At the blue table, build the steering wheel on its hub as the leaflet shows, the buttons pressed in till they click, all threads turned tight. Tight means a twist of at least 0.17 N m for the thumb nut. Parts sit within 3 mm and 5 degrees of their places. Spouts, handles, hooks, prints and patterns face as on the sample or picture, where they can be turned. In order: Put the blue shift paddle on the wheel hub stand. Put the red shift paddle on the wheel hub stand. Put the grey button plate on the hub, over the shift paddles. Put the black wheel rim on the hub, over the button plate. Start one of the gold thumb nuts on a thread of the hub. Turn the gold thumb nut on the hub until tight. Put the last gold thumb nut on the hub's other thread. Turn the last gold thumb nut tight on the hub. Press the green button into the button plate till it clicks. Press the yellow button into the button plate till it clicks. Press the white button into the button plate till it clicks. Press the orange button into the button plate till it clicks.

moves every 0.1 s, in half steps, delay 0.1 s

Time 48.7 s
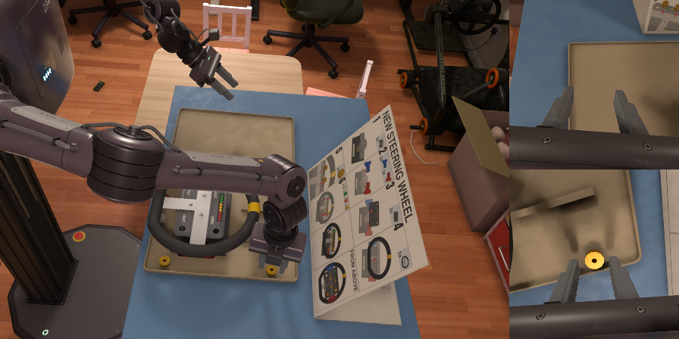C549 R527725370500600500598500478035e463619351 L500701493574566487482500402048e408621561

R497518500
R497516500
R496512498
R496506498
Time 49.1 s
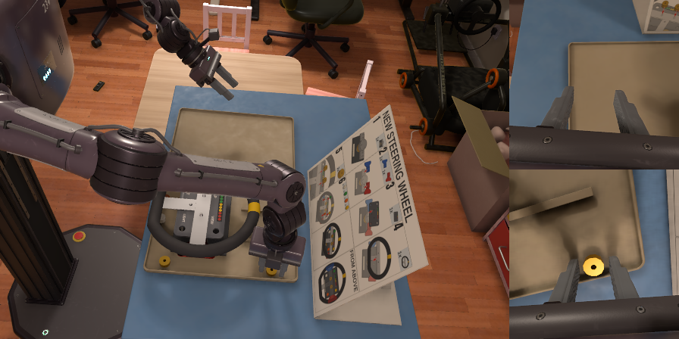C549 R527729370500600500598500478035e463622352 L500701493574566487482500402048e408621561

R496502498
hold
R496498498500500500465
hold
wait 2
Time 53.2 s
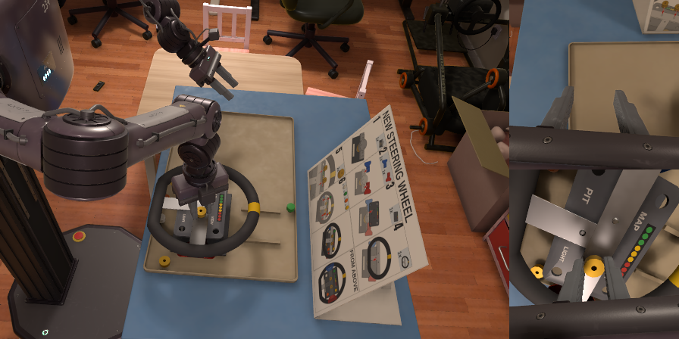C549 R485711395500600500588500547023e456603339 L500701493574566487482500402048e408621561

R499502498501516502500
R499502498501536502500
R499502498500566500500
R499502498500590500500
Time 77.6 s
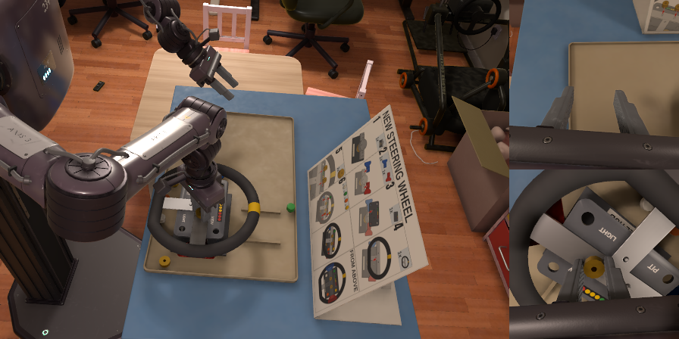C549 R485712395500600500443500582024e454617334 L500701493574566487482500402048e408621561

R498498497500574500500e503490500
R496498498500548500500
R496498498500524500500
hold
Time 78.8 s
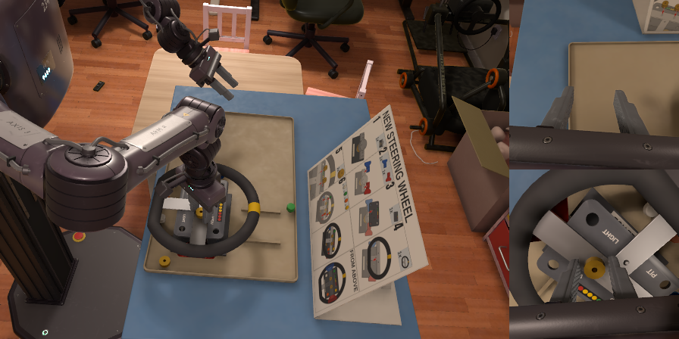C549 R485712395500600500423500564034e455613335 L500701493574566487482500402048e408621561

R497498500500392500500
R499498498500394500500
R499500498500394500500e504476512
R499498498502392499500
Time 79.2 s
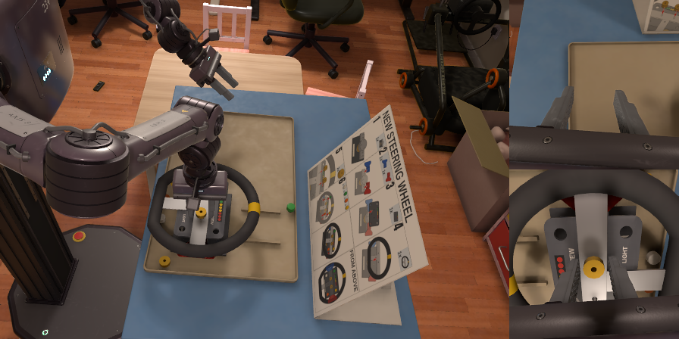C549 R485712395500600500401500487034e455608337 L500701493574566486482500402048e408621561

R497498500500392500500
R496500498500394500500e504476517
R498500497500394500500
R499498498500392500500
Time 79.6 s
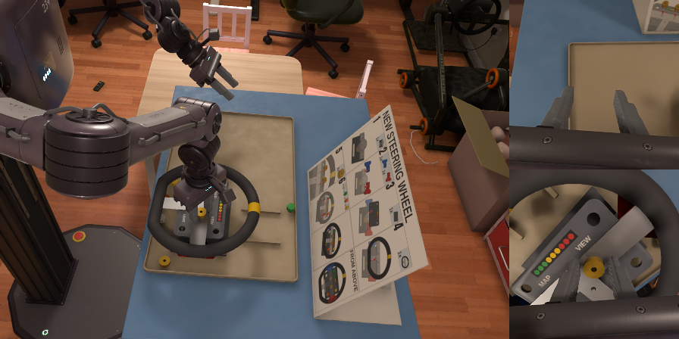C549 R485712395500600500441500419034e456603339 L500701493574566487482500402048e408621561

R499498498500392500500e502494506
R499498498502394499500
R498500497502394499500e499508496
R498498497500392500500
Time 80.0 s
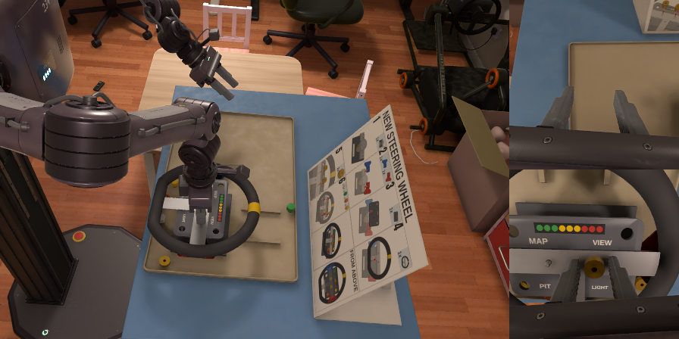C549 R485712395500600500518500402034e456600341 L500701493574566487482500402048e408621561

R498500497500394500500e502502503
R498498501500394500500
R497500500500394500500e502506499
R499498498500392500500
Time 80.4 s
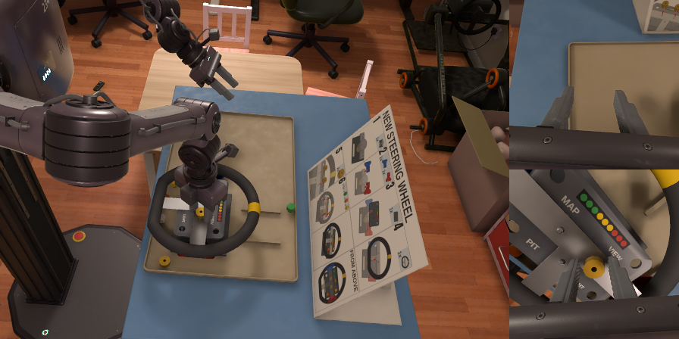C549 R485712395500600500584500446034e456599341 L500701493574566487482500402048e408621561

R498500497500392500500e500506497
R498498497502392499500
R496500498500398500466e500506497
R499498498500422500500
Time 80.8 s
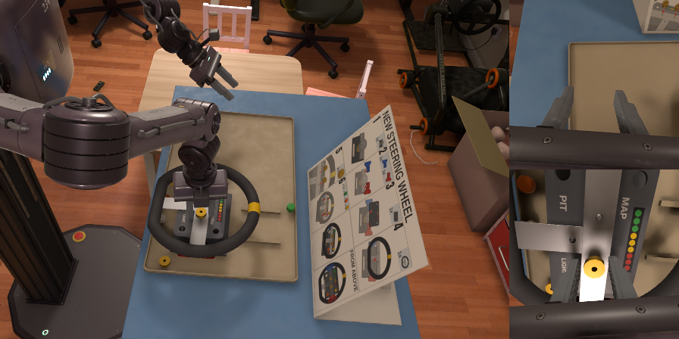C549 R485712395500600500597500523034e456600341 L500701493574566487482500402048e408621561

R499500498500454500500
R499498498500492500500
R497500500500528500500
R497500500500562500500
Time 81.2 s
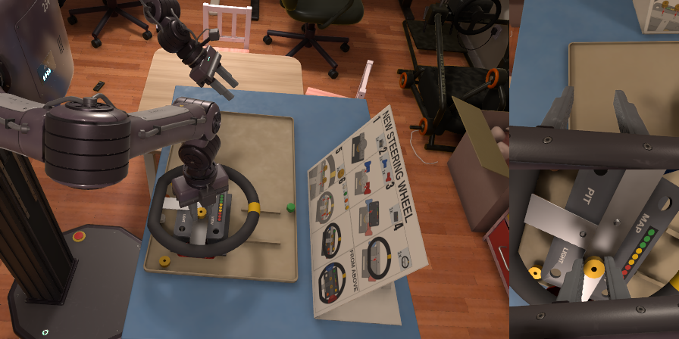C549 R485712395500600500589500545023e456600341 L500701493574566487482500402048e408621561

R499500498500588500500
R499500498500600500500
R499500498500600500500
R499500498500600500500
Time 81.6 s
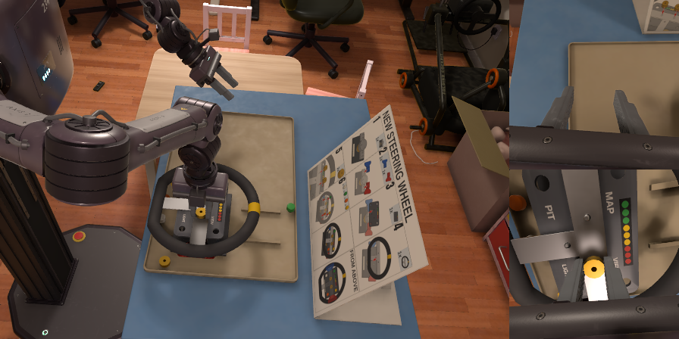C549 R485712395500600500598500482023e456605338 L500701493574566487482500402048e408621561

R499500498500600500500
R499500498500600500500
R499500498500600500500e499520496
R499500498500600500500
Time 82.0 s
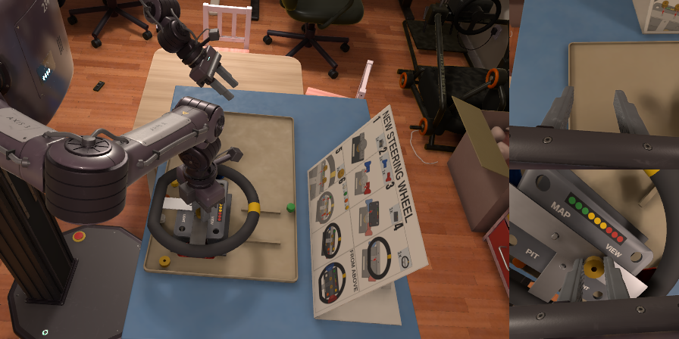C549 R485712395500600500559500419023e455610336 L500701493574566487482500402048e408621561

R499500498500600500500
R499500498500600500500e499514496
R499500498500600500500
R499500498500600500500
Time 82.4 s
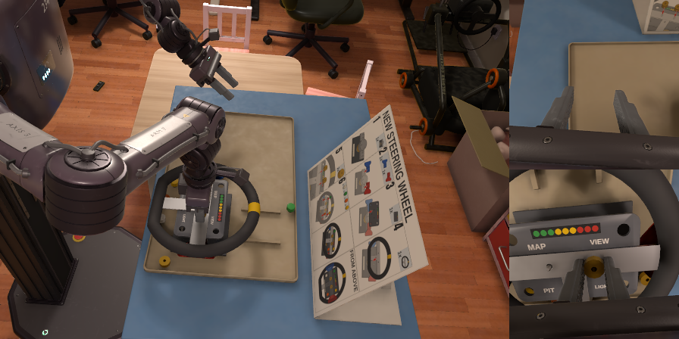C549 R485712395500600500487500401023e455614334 L500701493574566487482500402048e408621561

R499500498500600500500
R499500498500600500500e501498502
R499500498500600500500
R498500497500600500500e501504502 Le504502499
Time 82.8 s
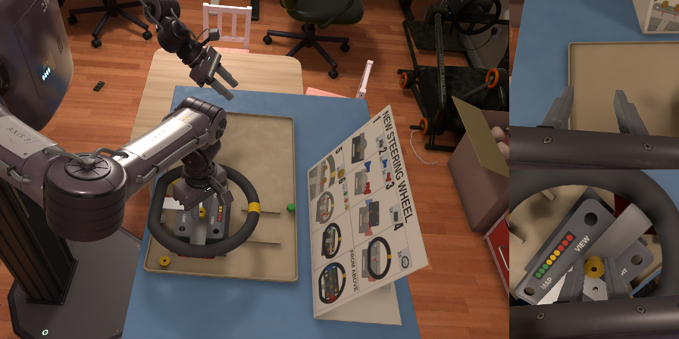C549 R485712395500600500422500437023e454616334 L500701493574566487482500402048e408621561

R498500497500600500500e501496504
R498498497500600500500e501494502
R498498497500600500500
R498498497500602500500e502498503 Le503502500
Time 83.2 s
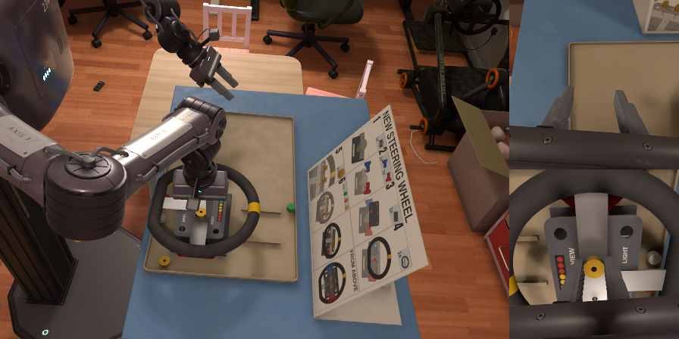C549 R485712395500600500400500507023e454616334 L500701493574566487482499402048e408621561

R498498497500600500500
R498498497500578500500e501500502
R498498497500552500500
R498498497500530500500
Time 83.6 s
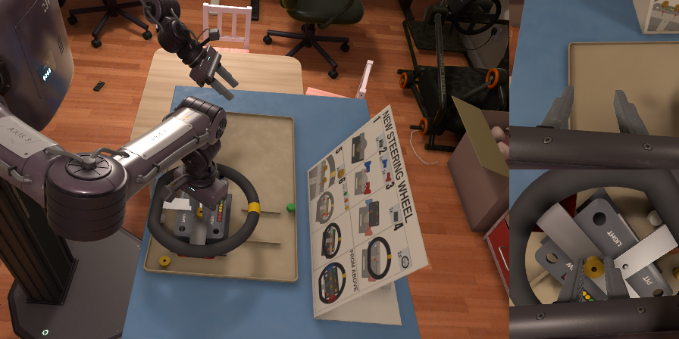C549 R485712395500600500422500562023e454616334 L500701493574566487482500402048e408621561

hold
hold
hold
hold
hold
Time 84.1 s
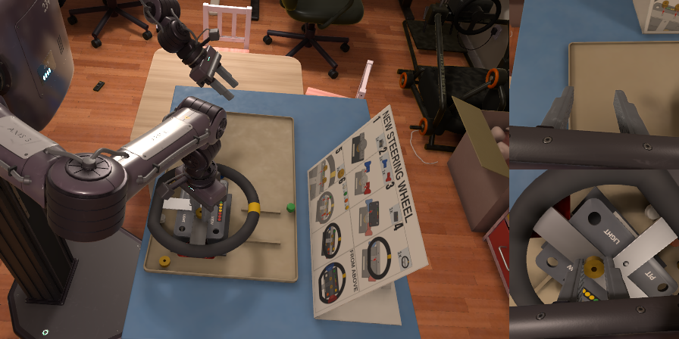C549 R485712395500600500426500567023e454617334 L500701493574566487482500402048e408621561

hold
hold
R498498497500506500511
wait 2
R498498497
hold
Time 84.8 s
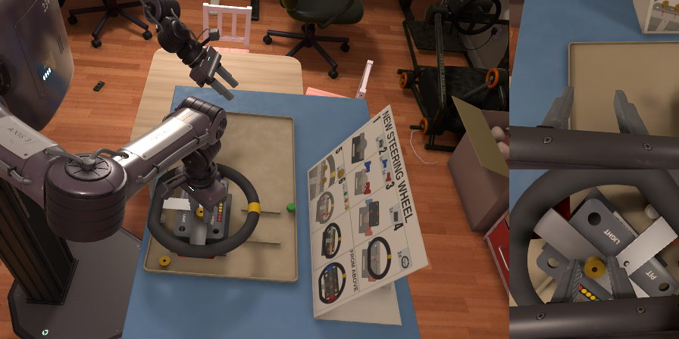C549 R485712395500600500427500569034e454617333 L500701493574566487482500402048e408621561

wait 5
R497500500
hold
hold
hold
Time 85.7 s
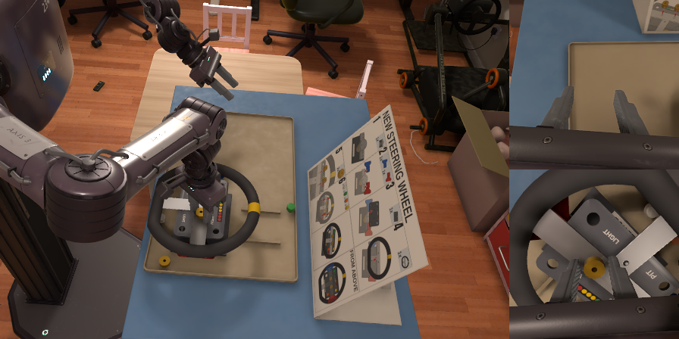C549 R485712395500600500428500569034e454617334 L500701493574566487482500402048e408621561

R497486500e501486502
R496474498500498500505e500468500
R491466487503490500500e490466490
R484468477504480499500
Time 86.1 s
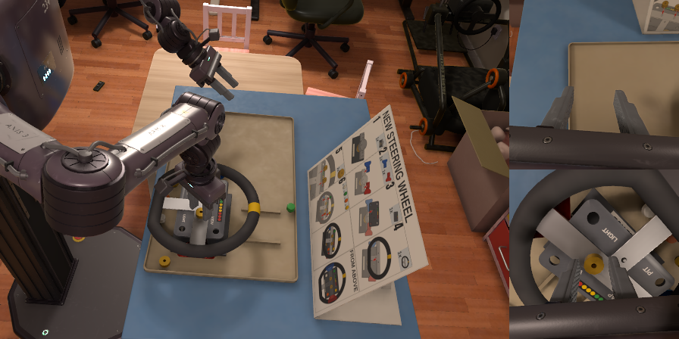C549 R485708395500600500427500568034e454614334 L500701493574566486482499402048e408621561

R477476467508458497500
R473484463511434495500
R474492464511422492500
R478496469510420490500e455494458
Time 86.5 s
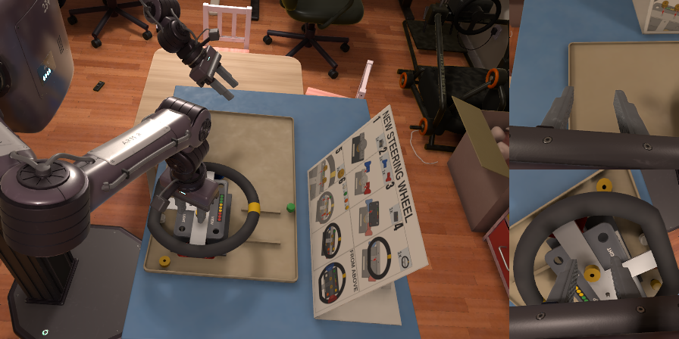C549 R480704388502600507407499536039e446610324 L500701493574566486482500402048e408621561

R481496474509420489500e457494464
R481496477511418487500e454498464
R481498477511418485500
R481498477510420483500
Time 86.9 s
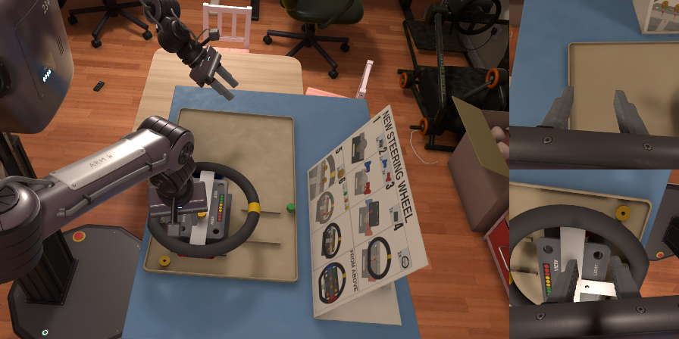C549 R476703383504599517403508476039e436609315 L500700493574566486482499402048e408621561

R480500475509420481500
R483500476509420479500
R481500477510422476500e447504474
R481500477509422474500e445506475
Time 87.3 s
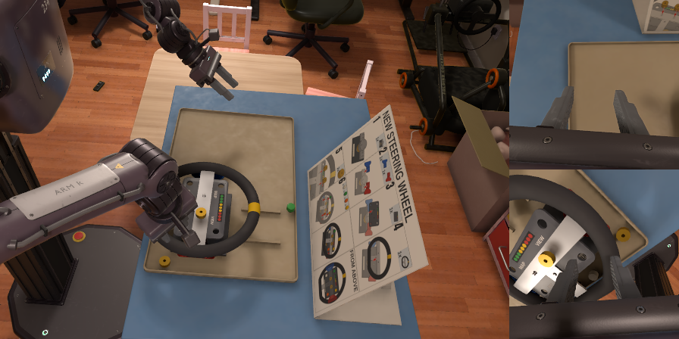C549 R472703377505596526436524427039e424611307 L500701493574566487482500402048e408621561

R483502476506422471500e445516478
R481504477508422470500
R482504478507422468500
R482508478506424467500
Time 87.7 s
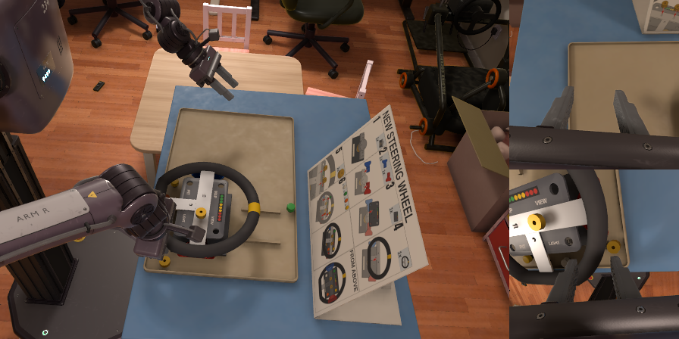C549 R469704372508593536493537407039e411614302 L500701493574566487482500402048e408621561

R483512480506426464500
R484516482505426462500
R488520487505426462500
R491526491505428459500
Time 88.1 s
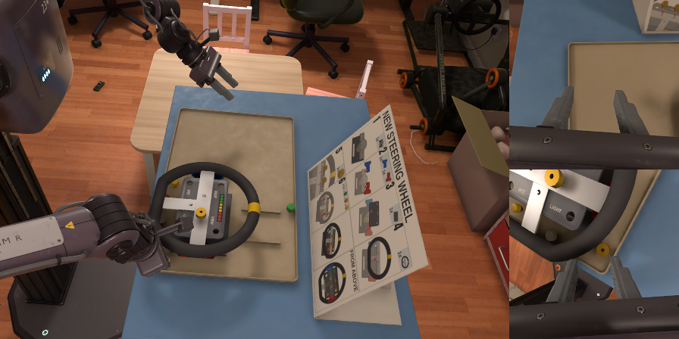C549 R465707368510589545553533422039e400618300 L500701493574566487482500402048e408621561

R495532496506428457500
R497536502503432456500
R500544507502442462500
R501548512501454467500
